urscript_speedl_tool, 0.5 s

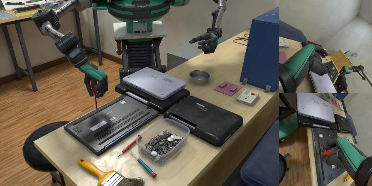R -181 494 829, -15 99 -9, 98 15 11, 9, tips 16 32 124, 25 58 125, 6 56 125, -10 43 56, -22 42 51. L 239 377 1042, -89 2 -46, -46 3 89, 42, tips 15 -18 124, 23 -75 126, 6 -75 125, -10 -40 66, -21 -39 60. Base. Camera 584, -1 51 86, 100 2 0

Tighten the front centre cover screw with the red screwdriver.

speedl(in_tool([-0.005, -0.002, 0.001, 0.06, 0.12, 0.81]), a=5) # right
rq_move(253) # right
set_thumb([0.000, 0.000, 0.000]) # right
set_index([0.000, 0.000, 0.000]) # right
set_middle([0.000, 0.000, 0.000]) # right
set_ring([0.000, 0.000, 0.000]) # right
set_little([0.000, 0.000, 0.000]) # right
speedl(in_tool([0.000, 0.000, 0.000, 0.00, 0.00, 0.00]), a=5) # left
rq_move(143) # left
set_thumb([0.000, 0.000, 0.000]) # left
set_index([0.000, 0.000, 0.000]) # left
set_middle([0.000, 0.000, 0.000]) # left
set_ring([0.000, 0.000, 0.000]) # left
set_little([0.000, 0.000, 0.000]) # left
set_base([0.000, 0.000, 0.000])
